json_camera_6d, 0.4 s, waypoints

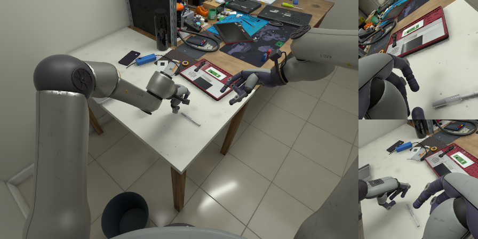R 173 -83 642, -70 63 33, -12 -56 82, 33, tips 17 13 137, 26 89 138, 6 36 99, -11 31 88. L 3 -55 831, -1 62 79, -41 71 -57, 8, tips 17 -30 112, 25 -72 114, 5 -37 98, -11 -30 88. Camera 1438, 0 -62 -78
{"right": {"position": [0.173, -0.083, 0.642], "rotation": [-0.703, -0.533, -0.471, -0.123, -0.561, 0.818], "gripper": 0.033, "thumb": [0.017, 0.013, 0.137], "index": [0.026, 0.089, 0.138], "middle": [0.006, 0.036, 0.099], "ring": [-0.011, 0.031, 0.088]}, "left": {"position": [0.003, -0.055, 0.831], "rotation": [0.910, 0.329, -0.251, -0.414, 0.713, -0.566], "gripper": 0.008, "thumb": [0.017, -0.030, 0.112], "index": [0.025, -0.072, 0.114], "middle": [0.005, -0.037, 0.098], "ring": [-0.011, -0.030, 0.088]}}

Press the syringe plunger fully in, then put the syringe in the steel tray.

{"right": {"position": [0.173, -0.083, 0.642], "rotation": [-0.703, -0.533, -0.471, -0.123, -0.561, 0.819], "gripper": 0.033, "thumb": [0.017, 0.013, 0.137], "index": [0.026, 0.089, 0.138], "middle": [0.005, 0.037, 0.099], "ring": [-0.011, 0.031, 0.087]}, "left": {"position": [0.028, -0.029, 0.863], "rotation": [0.910, 0.329, -0.251, -0.414, 0.714, -0.565], "gripper": 0.008, "thumb": [0.017, -0.030, 0.112], "index": [0.025, -0.072, 0.114], "middle": [0.005, -0.037, 0.099], "ring": [-0.011, -0.030, 0.088]}}
